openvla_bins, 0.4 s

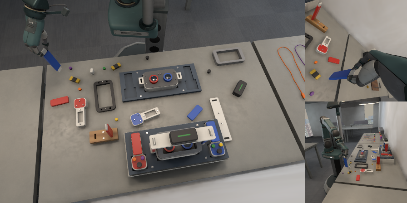R -432 -198 724, -25 32 91, -30 87 -39, 9, tips 19 28 124, 19 59 126, 7 45 63. Base. Camera 826, 3 -39 -92

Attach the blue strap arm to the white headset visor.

128 128 128 128 128 128 0 128 128 128 128 128 128 128 128 128 39 128 128
